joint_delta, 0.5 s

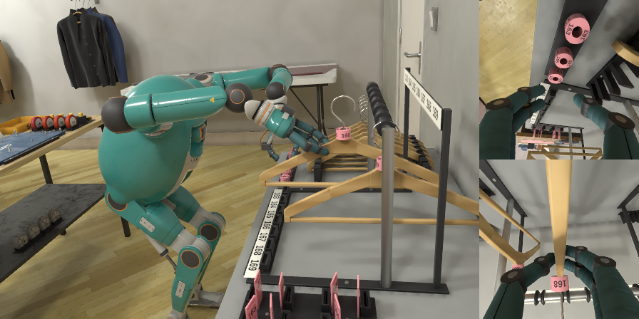R joints 131 109 -93 96 88 -38 -68, 662 -487 220, 83 3 -56, -2 100 3, 6, tips 0 -11 145, 12 12 146, -12 11 146. L joints 121 48 -77 109 -96 56 109, 494 -95 64, 17 -51 -84, 95 32 0, 42, tips 0 30 145, 12 -29 146, -12 -28 146. Torso joints 299. Base. Camera 752 -1447 547, -28 90 -33, 96 26 -10

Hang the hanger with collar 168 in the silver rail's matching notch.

R470473486335742526201494t500525486i500478489m500477487 L494454485470470488519501t500500500i500500500m500500500 T502 B500500500
